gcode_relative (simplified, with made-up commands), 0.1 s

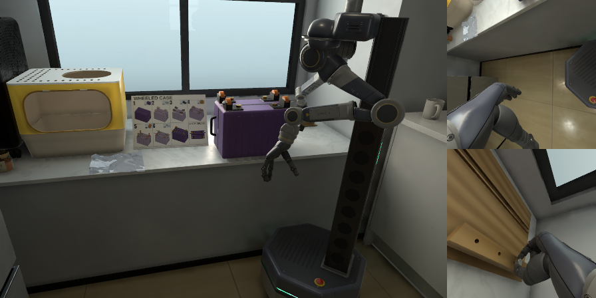R 347 -700 738, -35 -24 -91, 56 -83 0, 3, tips 15 34 123, 16 60 125, 7 45 62, -10 42 56, -22 42 51. L 127 304 814, -44 26 -86, -90 -4 44, 96, tips 15 12 123, 21 -106 124, 4 -106 125, -13 -107 122, -28 -104 102. Base. Camera -195 1326 1392, 45 -79 -41, -86 -51 3

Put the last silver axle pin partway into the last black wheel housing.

T1 G91 G1 X0.2 Y0.6 Z5.7 A0.0 B0.0 C0.0 S0.0
T1 M100 (thumb) 0.0 -5.1 1.0
T1 M100 (index) -0.9 4.5 1.8
